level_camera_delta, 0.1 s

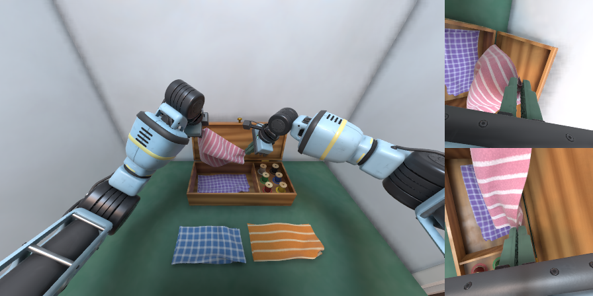R 109 394 484, -37 86 36, 0 -38 92, 2. L -88 289 481, 0 78 63, 0 -63 78, 8. Base. Head 0 38. Camera 608, 0 62 79, 100 0 0

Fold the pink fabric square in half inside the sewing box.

R492508495497497508498 L503491495503501500498 B500500500 E499500
